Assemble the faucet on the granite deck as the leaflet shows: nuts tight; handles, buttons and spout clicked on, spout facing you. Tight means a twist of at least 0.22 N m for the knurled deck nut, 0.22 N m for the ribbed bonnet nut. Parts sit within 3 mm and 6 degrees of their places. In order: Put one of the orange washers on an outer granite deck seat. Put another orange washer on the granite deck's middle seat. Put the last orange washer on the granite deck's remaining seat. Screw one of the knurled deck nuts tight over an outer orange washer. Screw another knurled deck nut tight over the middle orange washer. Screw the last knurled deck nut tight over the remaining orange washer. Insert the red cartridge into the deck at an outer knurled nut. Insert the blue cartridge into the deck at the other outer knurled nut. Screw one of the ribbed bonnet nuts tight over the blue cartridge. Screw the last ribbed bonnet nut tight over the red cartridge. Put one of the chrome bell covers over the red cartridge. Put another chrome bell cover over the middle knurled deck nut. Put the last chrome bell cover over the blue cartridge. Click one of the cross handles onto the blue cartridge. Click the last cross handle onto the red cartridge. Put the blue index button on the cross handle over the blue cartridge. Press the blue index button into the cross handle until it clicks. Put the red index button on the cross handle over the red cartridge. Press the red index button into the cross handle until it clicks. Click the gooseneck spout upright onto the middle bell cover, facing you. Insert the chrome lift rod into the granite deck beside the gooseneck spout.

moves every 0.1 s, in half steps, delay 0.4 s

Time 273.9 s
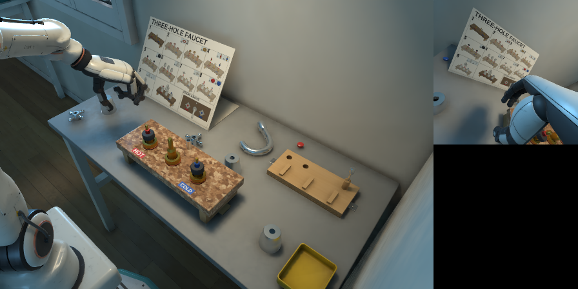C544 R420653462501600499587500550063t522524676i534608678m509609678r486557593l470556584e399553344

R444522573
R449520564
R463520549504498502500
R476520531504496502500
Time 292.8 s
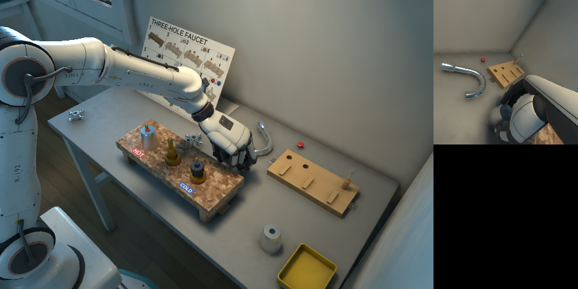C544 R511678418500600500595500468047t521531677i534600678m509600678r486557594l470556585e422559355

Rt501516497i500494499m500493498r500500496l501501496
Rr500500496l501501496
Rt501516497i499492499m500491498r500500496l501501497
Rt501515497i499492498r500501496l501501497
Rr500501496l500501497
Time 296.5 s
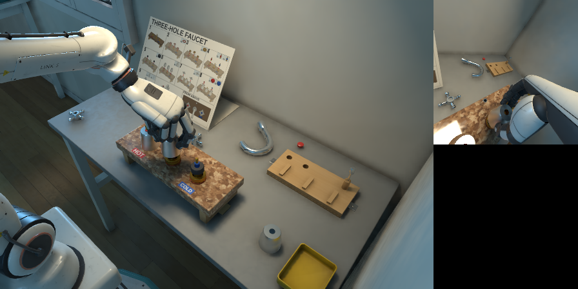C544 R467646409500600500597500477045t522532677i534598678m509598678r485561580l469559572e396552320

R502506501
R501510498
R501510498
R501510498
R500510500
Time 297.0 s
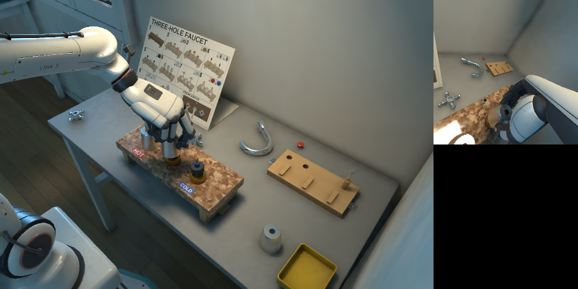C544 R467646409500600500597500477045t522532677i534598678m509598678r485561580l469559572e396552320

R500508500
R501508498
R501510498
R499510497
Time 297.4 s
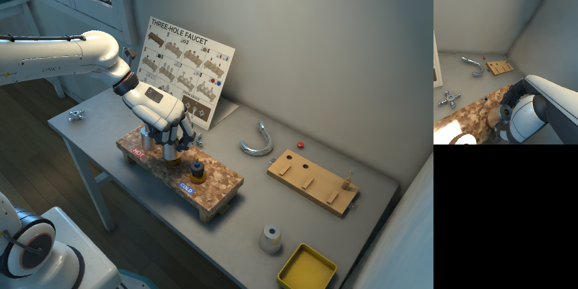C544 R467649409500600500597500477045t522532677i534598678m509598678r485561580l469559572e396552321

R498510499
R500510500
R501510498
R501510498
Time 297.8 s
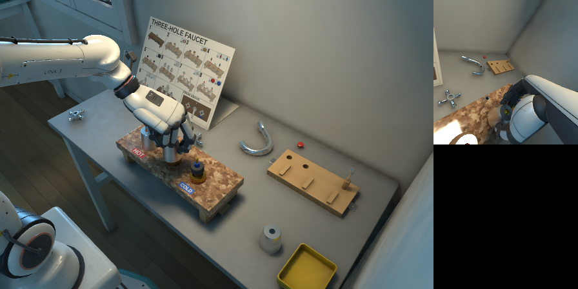C544 R467651409500600500597500477045t522532677i534598678m509598678r485561580l469559572e397552322

R501508498
R500506500
R501506498
R501506498
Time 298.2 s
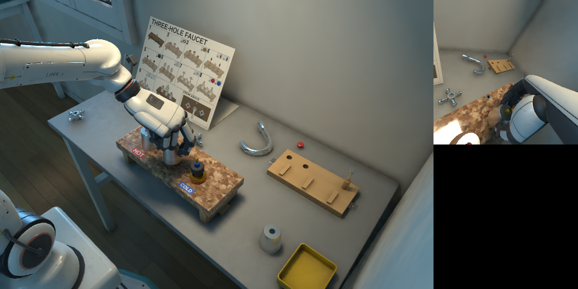C544 R467654409500600500597500477045t522532677i534598678m509598678r485561580l469559572e397551323

R501504498
hold
hold
Rt501513498i500495499m499493498
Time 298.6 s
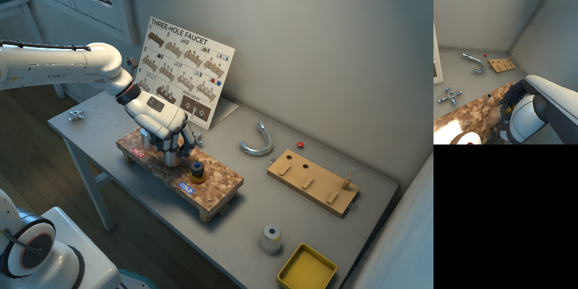C544 R467656409500600500597500477045t522532677i534598678m509598678r485561580l469559572e397551324

Rt500505499i500498499m500497499
Rt500499500i500501500m500501500
Rt500499500
R500498500t500499500i500502500m500502500
Rt500498500i500502500m500502500
Rt500495500i500506500m500506500r500499501l500499501
Rt500496500r500497504l501498505
Rt500499500i500503500r501495506l500498504
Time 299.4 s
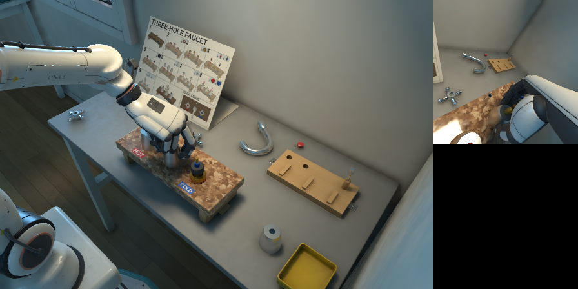C544 R467656409500600500597500477049t521530677i534600678m509600679r485561580l469559572e397551324

Rm500500499r500498509l501498508
Rl501499505
Rr500500503l500500504
Rr500500503l500500502
Rr500500503l501500502
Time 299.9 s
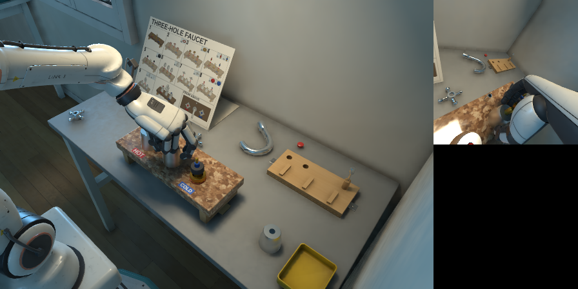C544 R467656409500600500597500477058t521526677i534606678m509606679r486558584l469557576e398551324

R501488498r500500503l501500502
R501468498l501500502
R500446500500498500500t500498500i500503500m500503500l500499501
R500430500500492500500
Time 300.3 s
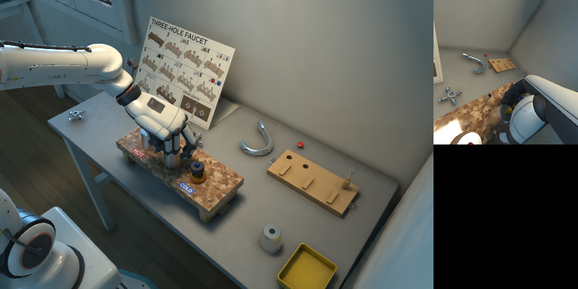C544 R467656409500600500597500477057t521527677i534606678m509605678r486557591l469556582e398551324

R504430495500486500500t500498500
R512446488500486500500
R528466476499486502500
R552482458500482500500l501500500
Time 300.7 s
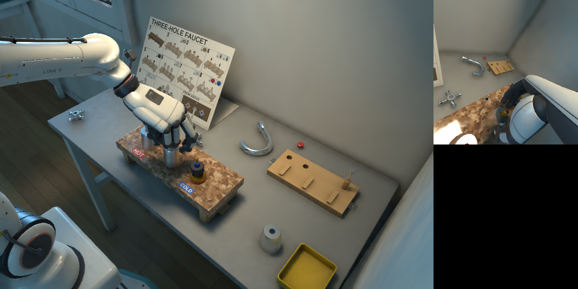C544 R467648409500600500598500479060t521526677i534607678m509607678r486557594l470555584e396552321

R570494443500478500500
R579504434500474500500
R580512432501474498500
R580518432502474496500
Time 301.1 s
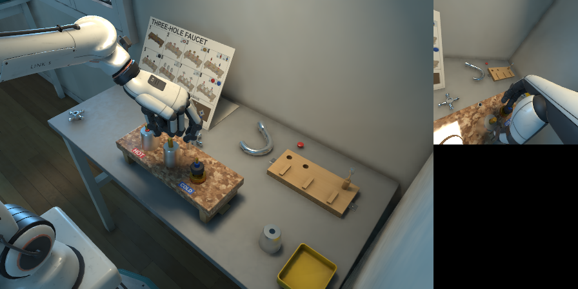C544 R472638406500600500600500490062t521525677i534608678m509608678r486557594l469555584e393553315

R580520432502474496500
R579520434502476496500
R578520436502476496500
R575520439500478496500
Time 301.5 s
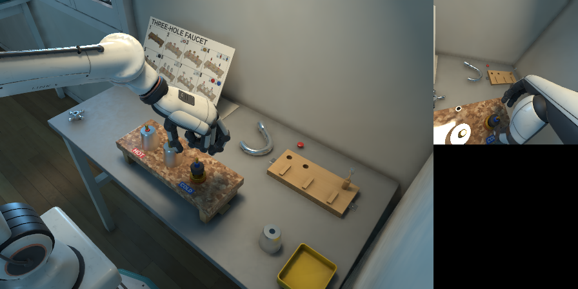C544 R489639392498600500599502510062t521525677i534609678m509608678r486557594l470555584e385554313

R572520439500478496500
R568522442501478498500
R571524441501478498500
R574528440502476496500
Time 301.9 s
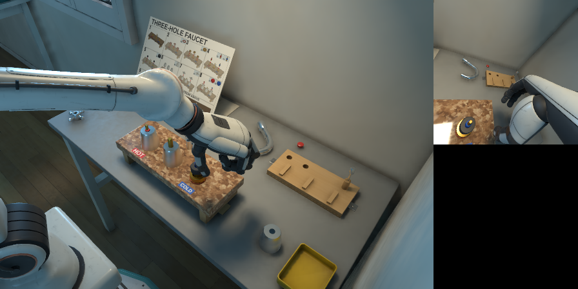C544 R506644378498600500595502530062t521525677i534609678m509608678r486557594l470555584e385553321

R575534439502476496500
R565540445499478497500
R552546457499480497500
R532552476501482498500
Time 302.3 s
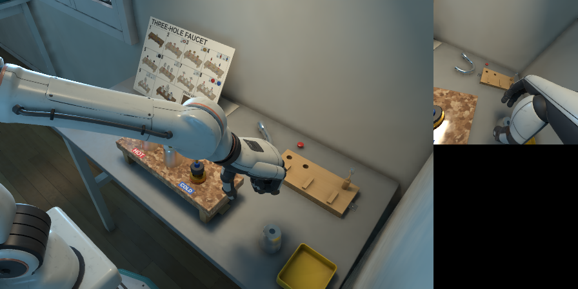C544 R521649366499600500589501546062t521525677i534609678m509608678r486557594l470555584e397551328

R512556490501486498500
R501548498501490498500
R497534501501494498500
R497520501
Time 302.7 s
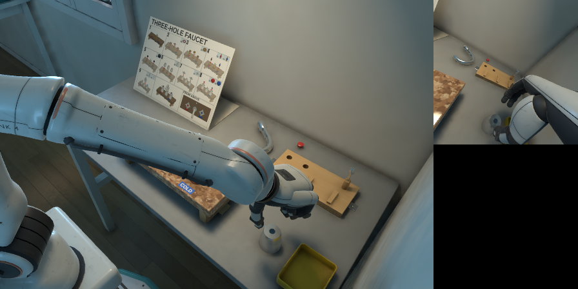C544 R535658355499600500579501561062t521525677i534609678m509608678r486557594l470555584e415553329

R497508501
R498502499
hold
hold
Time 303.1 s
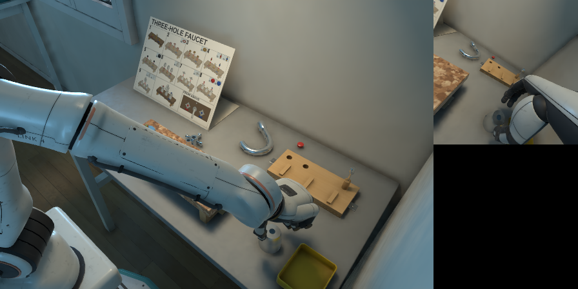C544 R535667354499600500575500566062t521525677i534609678m509608678r486557594l470555584e423554328

hold
hold
R497498501
hold
R497498501
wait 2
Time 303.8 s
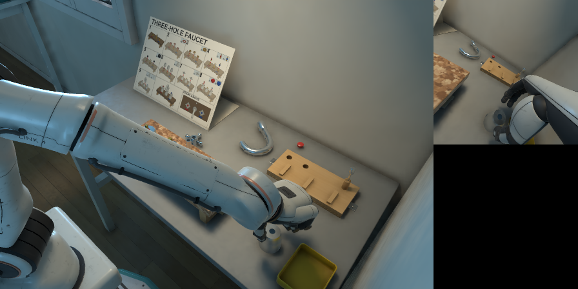C544 R535668354500600500575500566062t521525677i534609678m509608678r486557594l470555584e423555328

hold
R498502499
R499506497
R497510496
R499510497
R498510499
R498510499
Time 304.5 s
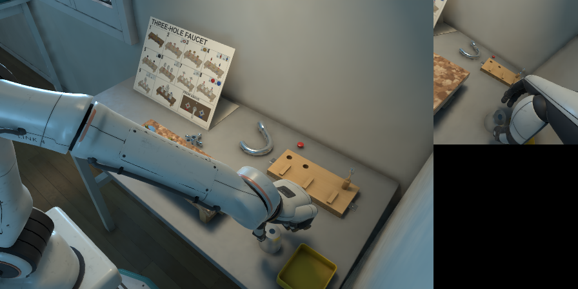C544 R535668355500600500575500566062t521525677i534609678m509608678r486557594l470555584e423555328

R498510499
R500510500
R497510501
R497510501
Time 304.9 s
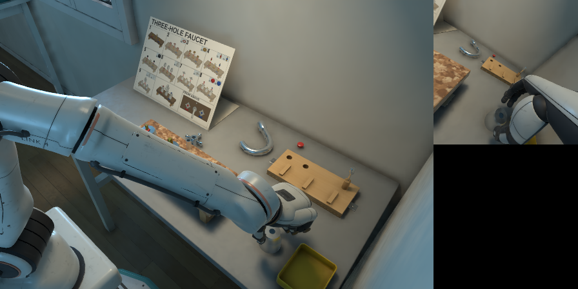C544 R535671354500600500575500566062t521525677i534609678m509608678r486557594l470555584e424555328

R498510499
R500510500
R500510500
R500510500
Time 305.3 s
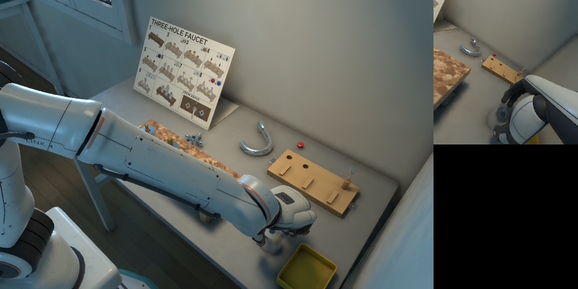C544 R535673354500600500575500566062t521525677i534609678m509608678r486557594l470555584e426555328

R498510499
R497508501
hold
hold
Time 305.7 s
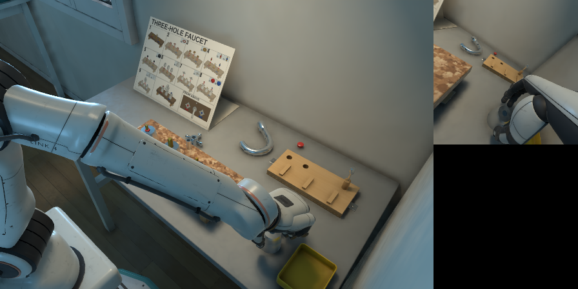C544 R535676354500600500575500566062t521525677i534609678m509608678r486557594l470555584e427556328

Rt500502500i500498500m500499500
Rt500506500i500494500m500495500
hold
Rt500505500i500494500m500495500
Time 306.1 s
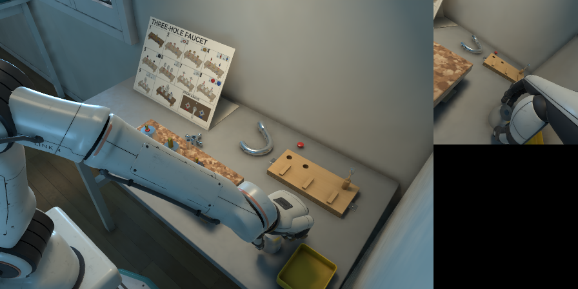C544 R535678354500600500575500566062t521525677i534609678m509608678r486557594l470555584e428556328

Rt500504500i500494500m500495500
Rt500504500i500494500m500495500
Rt500500499i500499500m500495500
R498500499t500502499i499498499m500499500
Rt500509498i499495499m500498499r500500499l500500499
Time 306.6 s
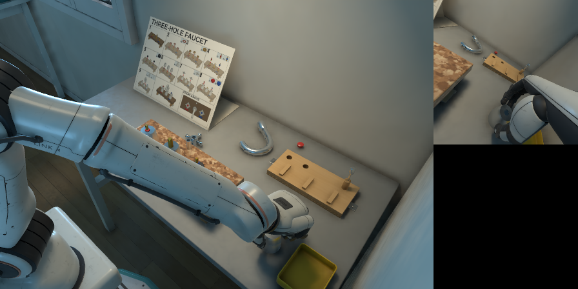C544 R535678354500600500575500566051t521530677i534602678m509603678r486557594l470555584e428556328

Rt501515498i499493499m500496499r500500496l501500496
Rt501517497i499491498m500494498
Rr500500496l501501496
Rr500500496l501501496
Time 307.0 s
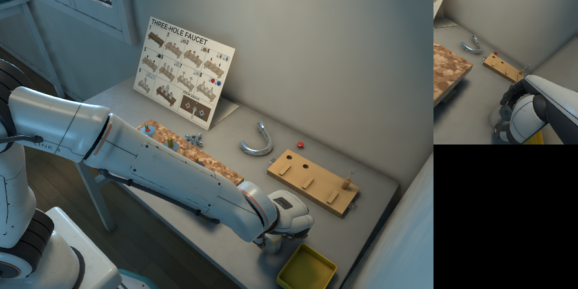C544 R535678354500600500575500566047t521530677i534599678m509599678r486557594l470555584e428556328

Rr500501496
Rr500501496l500501497
R500498500r500501496l500501497
R500484500500498500500
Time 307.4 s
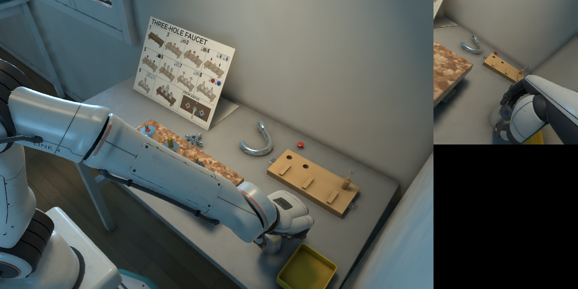C544 R535678354500600500575500566044t521533676i534598678m509599678r486557589l470556580e428556328

R500464500500496500500r499501497l500501497
R494448504500494500500
R487446509500492500500r499502498l500501498
R472442522500490500500
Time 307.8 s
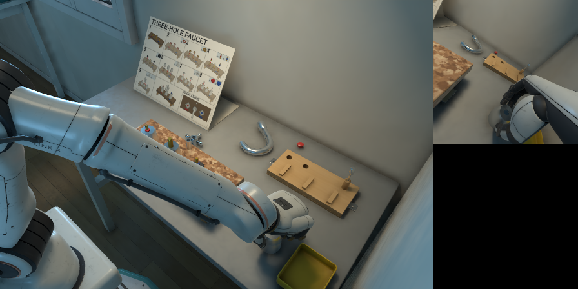C544 R535678354500600500575500566044t521533676i534598678m509598678r486557584l470557576e428556328

R454438535500486500500
R439434548500484500500t502516497m499494498r500502499l500501500
R433436554499484502500
R431438555499484502500
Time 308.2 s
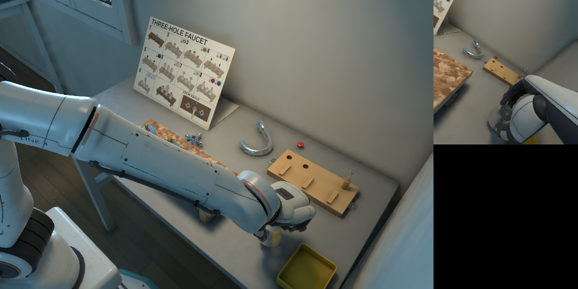C544 R534668355500600500572500569044t521533676i534598678m509598678r486559581l469558573e423554328

R431440555501484503500
R428440556501482503500
R428442556501482503500
R427442558501482503500
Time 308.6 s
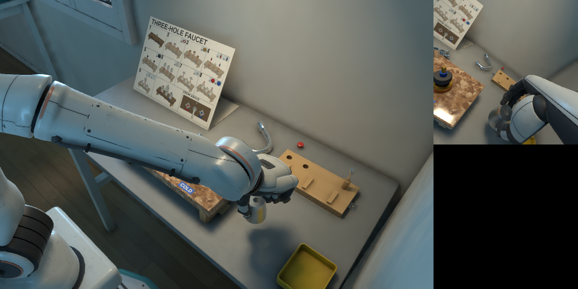C544 R522655364501600500564499577044t521533676i534598678m509598677r486561580l469560572e409552329

R430444557501484503500
R432448556501484503500
R434450552501484503500
R446464543503488504500
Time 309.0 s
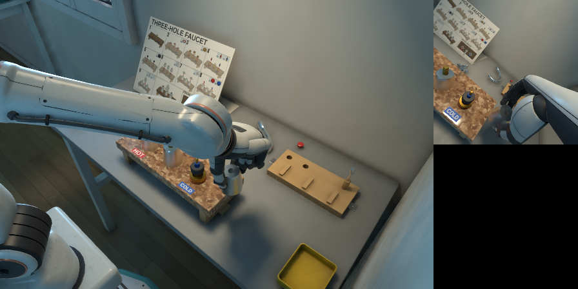C544 R507642376502600500554500584044t521533677i534598678m508598677r486561580l469560572e395551327

R459480533503490504500
R474508521
R491536509501496503500
R499558502
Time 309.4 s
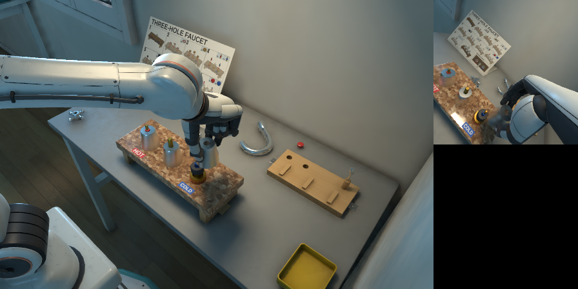C544 R492631388502600499544500590044t521533677i534598678m508598677r486561580l469560572e385553323

R501570498
R501558498
R500538500
R498522499
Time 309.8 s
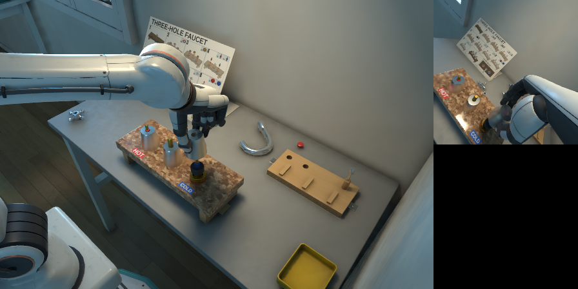C544 R486632393501600500539500592044t521533677i534598678m508598677r486561580l469560572e384553322

R498510499
hold
hold
hold
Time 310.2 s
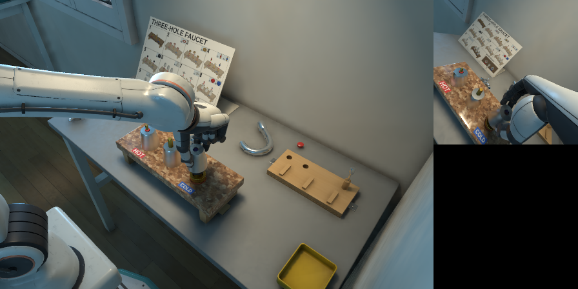C544 R487644393500600500539500592044t521533677i534598678m508598677r486561580l469560572e387552323

R501500498
R502504496
R504506495
R504508495
R502510496
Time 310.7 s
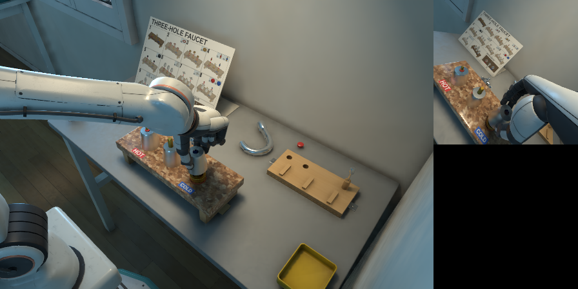C544 R486646393500600500539500592044t521533677i534598678m508598677r486561580l469560572e387552323

R499510497
R498510499
R500510500
R500510500
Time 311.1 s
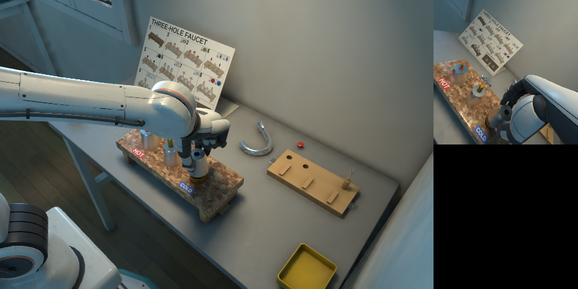C544 R487648392500600500539500592044t521533677i534598678m508598677r486561580l469560572e388552324

R500510500
R498510499
R498510499
R500510500
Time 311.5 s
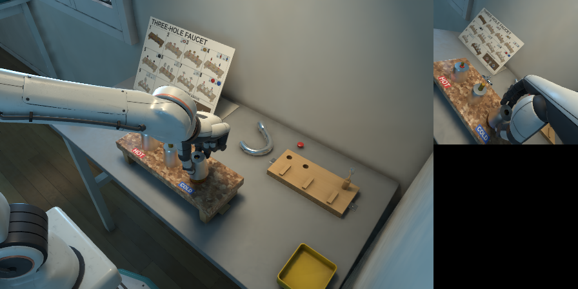C544 R487650392500600500539500592044t521533677i534598678m508598677r486561580l469560572e388552324

R501510498
R501510498
R500510500
R500508500
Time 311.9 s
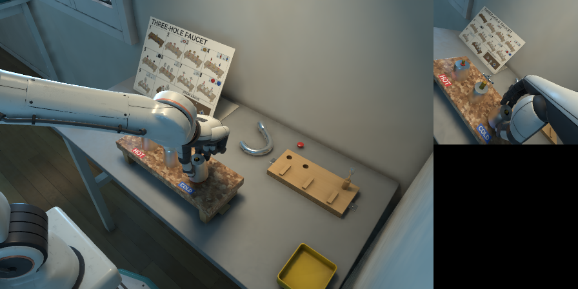C544 R487653392500600500539500592044t521533677i534598678m508598677r486561580l469560572e389552324

R498506499
R500504500
R500504500
hold
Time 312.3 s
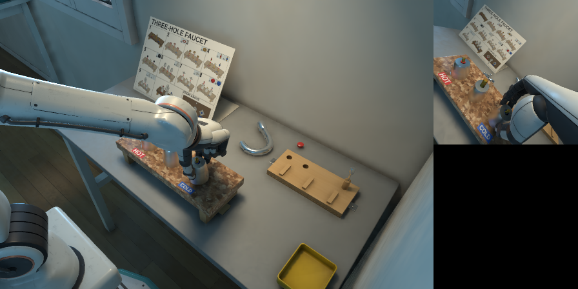C544 R487655392500600500539500592044t521533677i534599678m508598677r486561580l469560572e390552325

hold
Rt500512498i499493499m500496499
Rt500504500i500498500m500498500
R501498498t500499500i500501500m500501500
